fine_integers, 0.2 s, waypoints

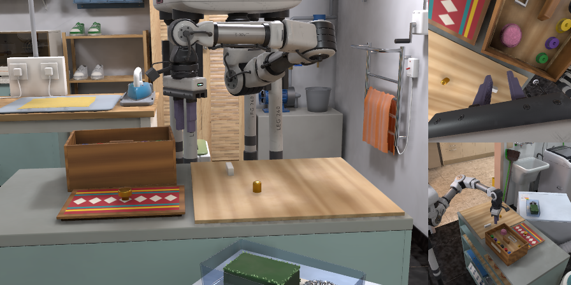R 595 -270 136, 0 0 -100, -88 -48 1, 31. Base. Camera 1835 -526 390, -94 25 -23, 26 97 -2
59522,-27005,13577,27012,-15950,-43,3053,0,0,0

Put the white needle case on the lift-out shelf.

59682,-25038,12777,28239,-13657,-37,3053,-5,4,-1
